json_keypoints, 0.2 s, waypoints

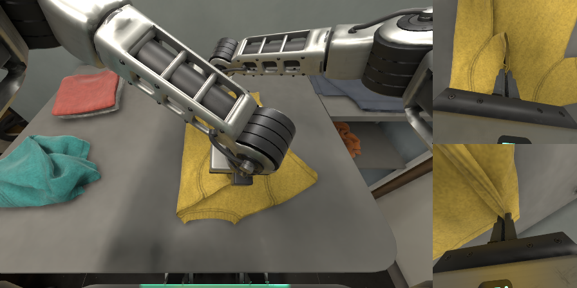R 604 47 806, 49 33 -81, 0 93 37, 4. L 319 -36 811, 34 9 -94, 1 -100 -9, 4. Base. Head 0 53. Camera 114 0 1172, 61 0 -79, 0 -100 0
{"right": {"points": [545.5, 7.6, 903.3, 604.3, 35.8, 801.9, 604.3, 57.8, 810.7]}, "left": {"points": [278.1, -46.4, 922.8, 319.1, -47.3, 809.4, 318.9, -23.8, 811.6]}, "base": [0.0, 0.0, 0.000], "head": [-0.001, 0.919]}

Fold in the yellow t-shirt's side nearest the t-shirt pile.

{"right": {"points": [545.5, 10.1, 903.3, 604.3, 37.2, 801.5, 604.3, 61.4, 811.2]}, "left": {"points": [278.1, -41.0, 923.3, 319.1, -40.0, 810.1, 318.9, -20.1, 811.9]}, "base": [0.0, -0.1, 0.000], "head": [0.001, 0.919]}
